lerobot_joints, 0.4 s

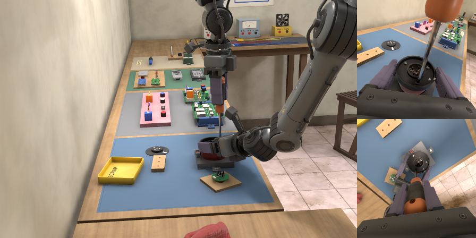R joints 78 -4 -120 90 -61 -10 31, 331 48 200, -3 0 -100, -46 -89 1, 33. L joints 21 28 -98 62 27 26 -138, 342 30 59, 42 -85 -32, -89 -45 0, 81. Torso joints 669. Base. Camera 506 1176 544, -5 -94 -33, -100 7 -4
{"right_j1.pos": 78.1, "right_j2.pos": -3.6, "right_j3.pos": -120.0, "right_j4.pos": 90.0, "right_j5.pos": -60.8, "right_j6.pos": -10.4, "right_j7.pos": 31.2, "right_grip.pos": 35, "left_j1.pos": 21.1, "left_j2.pos": 28.2, "left_j3.pos": -98.2, "left_j4.pos": 62.1, "left_j5.pos": 27.3, "left_j6.pos": 25.6, "left_j7.pos": -137.7, "left_grip.pos": 86, "t1.pos": 669.0, "forward.pos": 0.0, "left.pos": 0.0, "turn_left.pos": 0.0}

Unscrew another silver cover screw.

{"right_j1.pos": 81.6, "right_j2.pos": -6.7, "right_j3.pos": -125.2, "right_j4.pos": 90.8, "right_j5.pos": -56.5, "right_j6.pos": -7.9, "right_j7.pos": -21.0, "right_grip.pos": 21, "left_j1.pos": 21.1, "left_j2.pos": 28.2, "left_j3.pos": -98.2, "left_j4.pos": 62.1, "left_j5.pos": 27.4, "left_j6.pos": 25.6, "left_j7.pos": -137.6, "left_grip.pos": 77, "t1.pos": 668.6, "forward.pos": 0.0, "left.pos": 0.0, "turn_left.pos": 0.0}
